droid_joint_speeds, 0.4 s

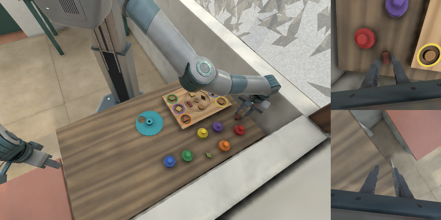R joints 75 0 -100 62 -99 75 -113, 657 73 99, 0 0 -100, -5 -100 0, 38. L joints 55 47 121 60 108 75 34, 174 880 42, -1 0 -100, -51 -86 0, 32. Torso joints 893. Base. Camera 681 547 804, -49 -9 -87, -23 97 3

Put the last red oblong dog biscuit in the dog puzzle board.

[0.00, 0.00, 0.00, 0.00, 0.00, 0.00, 0.00, 0.70, -0.08, 0.01, 0.10, -0.09, 0.04, -0.06, 0.00, 0.75, 0.000, 0.000, 0.000, 0.000]
